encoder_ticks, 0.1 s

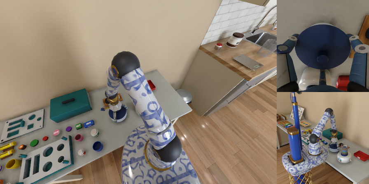R joints -19 42 8 116 -13 22 58, 426 177 62, 0 0 -100, 93 -36 0, 130, tips 0 -73 147, 63 35 147, -64 36 147. Torso joints 573. Base. Head -17 53. Camera 12 130 829, 58 -17 -80, -29 -96 0
1830,2527,2137,3371,1896,2303,2713,130,0,-73,147,63,35,147,-64,36,147,573,0,0,2048,1858,2648

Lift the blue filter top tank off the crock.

1829,2531,2136,3370,1896,2300,2713,115,0,-57,150,40,22,149,-42,22,150,573,0,0,2048,1858,2648
